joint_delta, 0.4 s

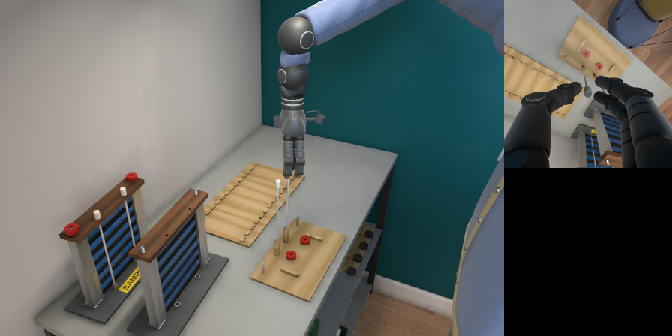R joints 108 57 -120 120 -70 6 31, 623 -332 271, -5 9 -99, -50 86 10, 22, tips 0 -23 176, 15 21 178, -15 22 178. Torso joints 865. Base. Camera 218 637 907, 41 -75 -52, -88 -47 -2

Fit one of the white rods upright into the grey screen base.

R500501500500500499499493t500504500i500497500m500495500 B500500500
